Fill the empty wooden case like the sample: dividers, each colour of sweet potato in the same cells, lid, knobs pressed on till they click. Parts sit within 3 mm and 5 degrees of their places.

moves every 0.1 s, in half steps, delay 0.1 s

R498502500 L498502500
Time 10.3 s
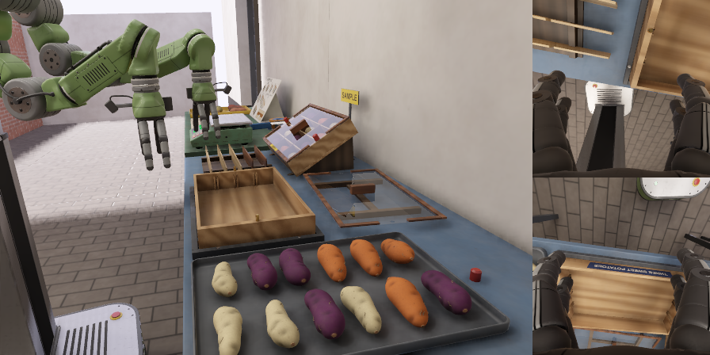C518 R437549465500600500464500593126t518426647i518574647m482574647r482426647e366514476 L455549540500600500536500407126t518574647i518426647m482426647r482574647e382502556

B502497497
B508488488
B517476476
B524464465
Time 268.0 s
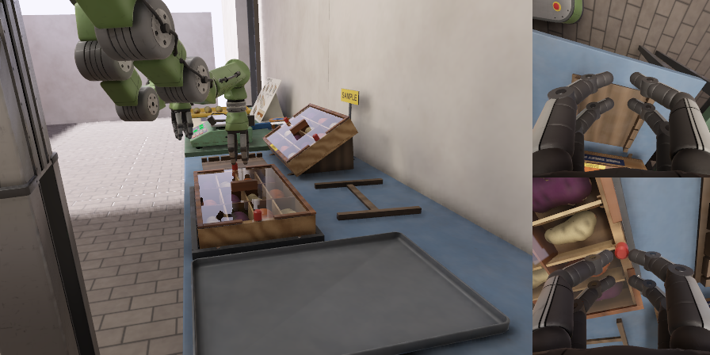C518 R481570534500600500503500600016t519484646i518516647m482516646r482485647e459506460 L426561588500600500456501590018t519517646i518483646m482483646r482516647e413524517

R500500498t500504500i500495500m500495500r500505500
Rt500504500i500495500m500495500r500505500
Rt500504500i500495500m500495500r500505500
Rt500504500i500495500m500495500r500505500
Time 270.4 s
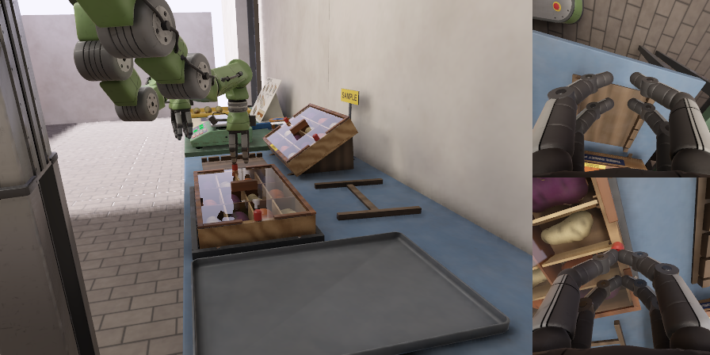C518 R481571535499600501503499600000t519491647i518503646m482506647r482495647e460505461 L426560588501600500456500590018t519517646i518483646m482483646r482516647e413524517

R500486500i500493497m500490495
R500466500t500505498i500496498m500494497r500507497
R498452498i500496498r500505497
R498466496i500496498m500494497
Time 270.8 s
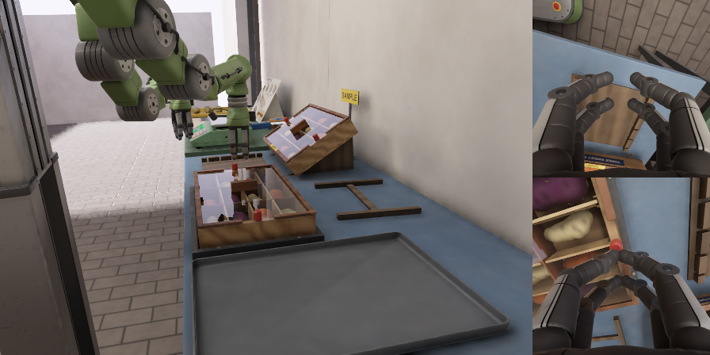C518 R481566536499600501503499600000t519492647i518504646m482506647r482495647e460505461 L426561588500600500456501590018t519517646i518483646m482483646r482516647e413524517

R498486498t500504498i500496498m500494497
Rm500495497
hold
R500498498t500503498i500496498m500496498r500505497
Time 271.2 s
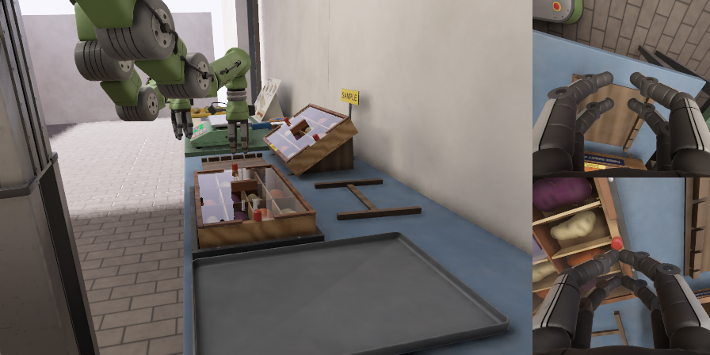C518 R481563535499600501503499600000t519492647i518505646m482506646r482494647e459504461 L426560588500600500456501590018t519517646i518483646m482483646r482516647e413524517

R500480496t500497499i500503499m500502499r500498499
R498458494t500486500i500516501m500515500r500485500
R493436484t500480500i500524501m500523500r500477500
R491426470498500500500i500521501
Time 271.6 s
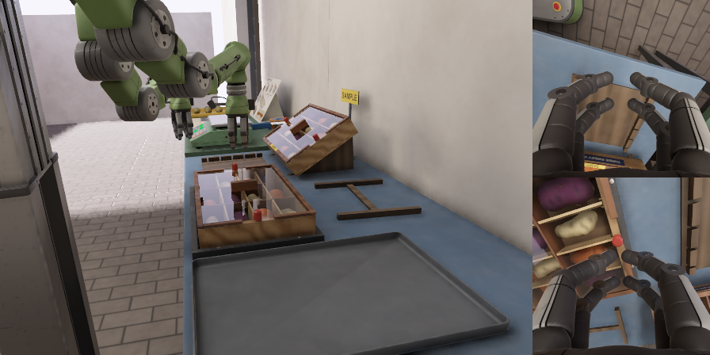C518 R481555534499600502503498600021t519480647i518517647m482518646r482483646e459504460 L426561588500600500456501590018t519517646i518483646m482483646r482516647e413524517

R484432449
R479442431m500504500
R475454417496500500500r500499500
R475462415
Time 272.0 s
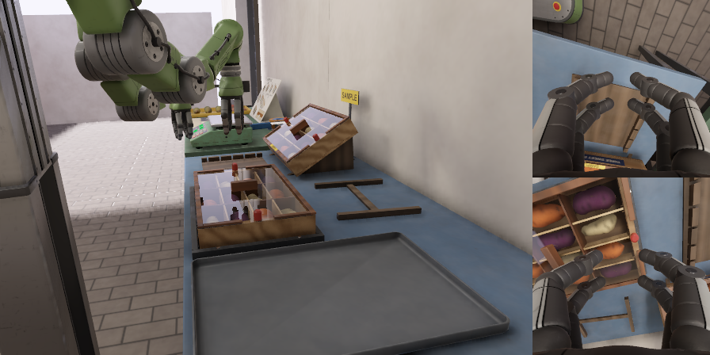C518 R477542522500600501503499600042t519471646i518529647m482529646r482471646e457507452 L426561588500600500456501590018t519517646i518483646m482483646r482516647e413524517

R479474431
R486484450i500499500e484464455 Le500502500
R493494474t500501500m500499500r500501500
hold
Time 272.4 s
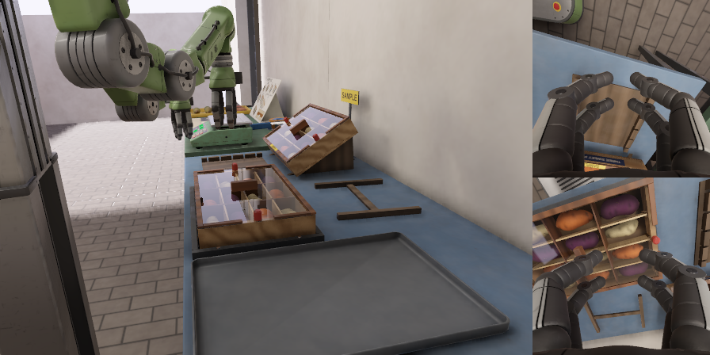C518 R474538512500600501503499600042t519471646i518529647m482529646r482471646e454504443 L426560588500600500456501590018t519517646i518483646m482483646r482516647e413525517

hold
hold
R498500498500500498500
hold
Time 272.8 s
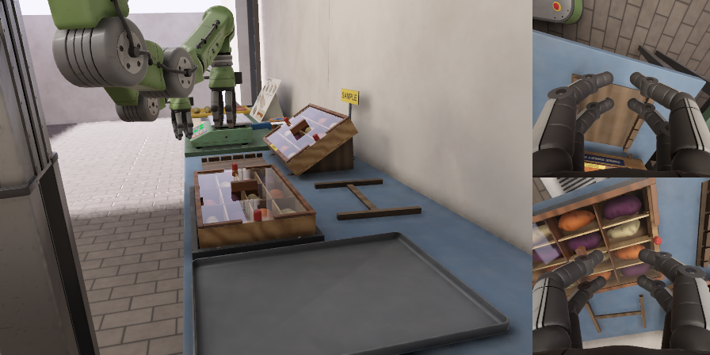C518 R474538512500600500503500600040t519472646i518528647m482528646r482472646e454502442 L426561588500600500456501590018t519517646i518483646m482483646r482516647e413525517

hold
hold
hold
hold
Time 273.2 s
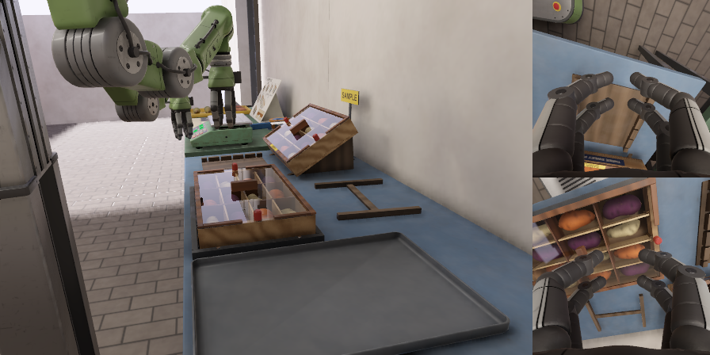C518 R474538512500600500503500600040t519472646i518528647m482528646r482472646e454502442 L426561588500600500456501590018t519517646i518483646m482483646r482516647e413525517

hold
hold
hold
hold
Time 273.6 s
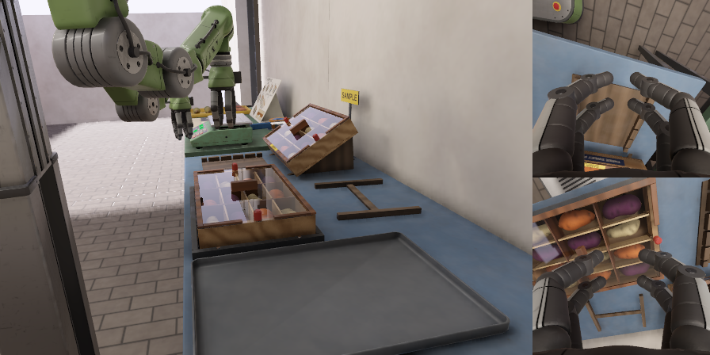C518 R474538512500600500503500600040t519472646i518528647m482528646r482472646e454502442 L426561588500600500456501590018t519517646i518483646m482483646r482516647e413525517

R500502498
done
